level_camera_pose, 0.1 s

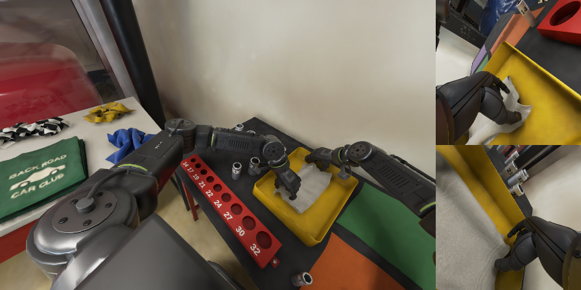R 420 503 398, 20 97 17, -63 -1 78, 33, tips 12 8 104, 13 71 105, 6 37 62, -9 34 55, -18 33 50. L 248 507 272, 14 98 11, -63 1 78, 28, tips 12 -11 105, 13 -68 105, 5 -36 62, -8 -34 54, -18 -32 49. Base. Head 36 44. Camera 538, 0 69 72, 100 0 0
R605626349520597517437499578033t500500500i500500500m500500500r500500500l500500500 L562627318514598511437501578028t500500500i500500500m500500500r500500500l500500500 B500500500 E500500

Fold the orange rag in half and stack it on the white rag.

R604622349520597517437499578035t500499500i500502500m500499500 L562623318514598511437501578034t500503500i500498500r500500501
